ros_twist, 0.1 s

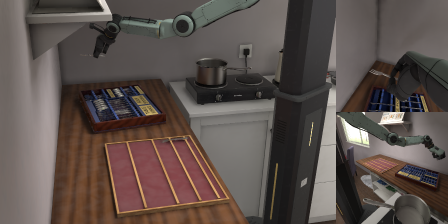R 861 348 244, 28 31 -91, 81 -58 5, 0, tips 22 45 128, 25 67 130, 8 54 77, -14 50 69. Base. Camera -924 1462 813, 68 -62 -39, -67 -74 0

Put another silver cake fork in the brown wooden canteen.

twist: {linear: {x: 0.002, y: 0.001, z: -0.062}, angular: {x: 0.00, y: 0.00, z: 0.00}}
gripper: {position: 0.000}
thumb: {thumb_x: 0.000, thumb_y: 0.000, thumb_z: 0.000}
index: {index_x: 0.000, index_y: 0.000, index_z: 0.000}
middle: {middle_x: 0.000, middle_y: 0.000, middle_z: 0.000}
ring: {ring_x: 0.000, ring_y: 0.000, ring_z: 0.000}
cmd_vel: {linear: {x: 0.000, y: 0.000}, angular: {z: 0.00}}
